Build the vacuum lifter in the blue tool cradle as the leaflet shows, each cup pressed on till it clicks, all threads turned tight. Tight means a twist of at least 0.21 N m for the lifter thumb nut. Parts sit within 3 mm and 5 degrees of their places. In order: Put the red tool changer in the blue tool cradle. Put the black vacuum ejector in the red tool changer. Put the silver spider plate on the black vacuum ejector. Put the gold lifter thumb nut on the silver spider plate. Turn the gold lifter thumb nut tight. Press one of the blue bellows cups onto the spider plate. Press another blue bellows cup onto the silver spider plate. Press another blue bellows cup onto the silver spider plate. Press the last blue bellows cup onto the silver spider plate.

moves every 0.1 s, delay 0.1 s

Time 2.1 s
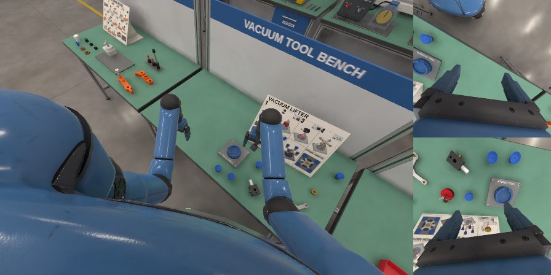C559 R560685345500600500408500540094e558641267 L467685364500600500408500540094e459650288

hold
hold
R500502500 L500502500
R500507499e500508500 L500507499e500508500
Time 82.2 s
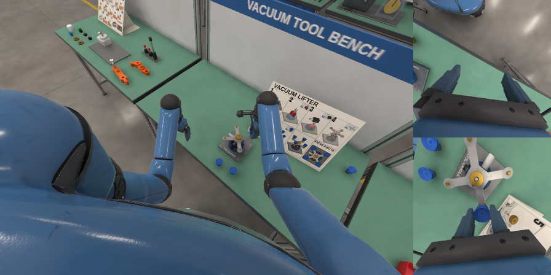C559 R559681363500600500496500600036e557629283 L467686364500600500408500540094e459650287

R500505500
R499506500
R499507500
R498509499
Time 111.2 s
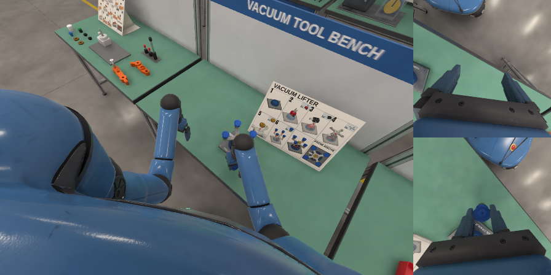C559 R536696327500600501402500478036e551648249 L467686364500600500408500540094e459650288

R509463526
R510468528
R510481525
R509494520499500500500
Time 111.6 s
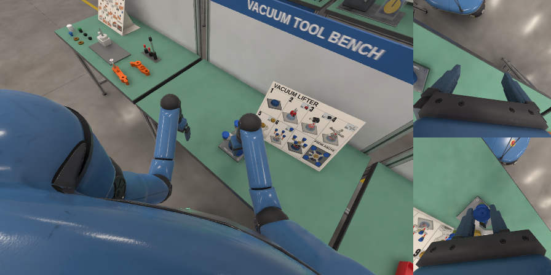C559 R540680338500600501402500478036e550643262 L467686364500600500408500540094e459650287

R507500513
R504501507
hold
hold
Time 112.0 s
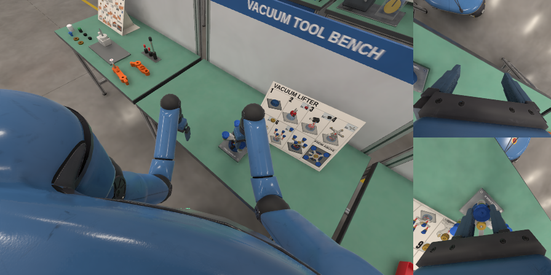C559 R543679345500600500402500478036e551640268 L467686363500600500408500540094e459650287

hold
hold
hold
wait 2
R500501501
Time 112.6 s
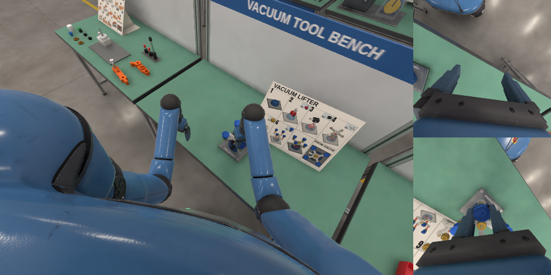C559 R543679345500600500402500478036e551640268 L467686364500600500408500540094e459650287

R500504501
R500505501
R500505500
R500505500
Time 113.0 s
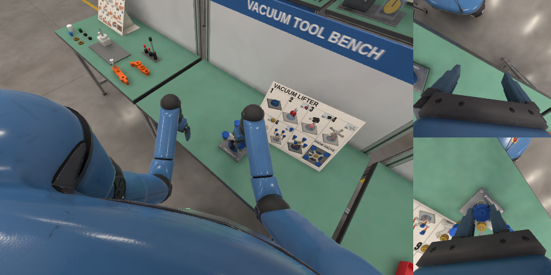C559 R543680345500600500402500478036e551640268 L467686364500600500408500540094e459650287

R500505500
R500505500
R500506500
R500507500
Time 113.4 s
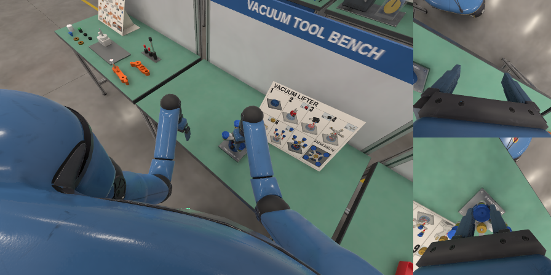C559 R543683345500600500402500478036e551640268 L467686364500600500408500540094e459650288

R500507501
R500509502
R500511502
R500512502
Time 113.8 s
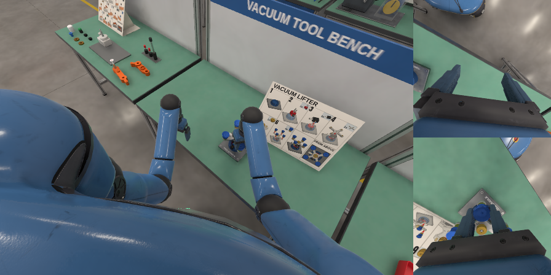C559 R543684347500600500402500478036e551640269 L467686364500600500408500540094e460650289

R500512502
hold
hold
R500508501
R500504500
